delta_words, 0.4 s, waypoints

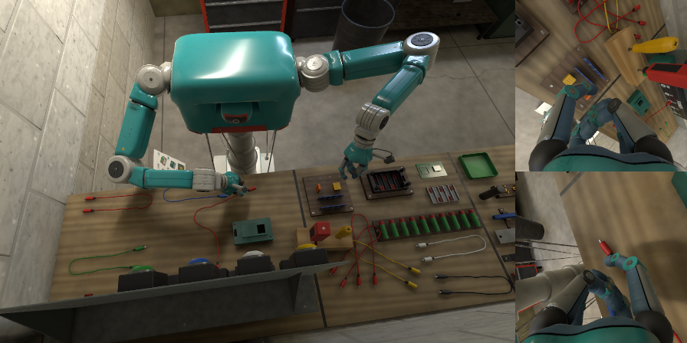R -45 945 377, 55 80 24, -74 60 -31, 0, tips 0 22 80, 15 0 123, 0 -7 98, -15 0 123. L 314 797 351, -7 89 -44, 22 -42 -88, 0, tips 0 -22 80, 15 0 123, 0 8 98, -15 0 123. Base. Camera 1860, 1 91 42, 100 -1 0

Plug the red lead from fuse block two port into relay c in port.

R right 6 down 20 near 3 tipaway 0t500501505i500500500m500490489r499500499 L right 0t500499505i500500500m500509490r500500500 B500500500
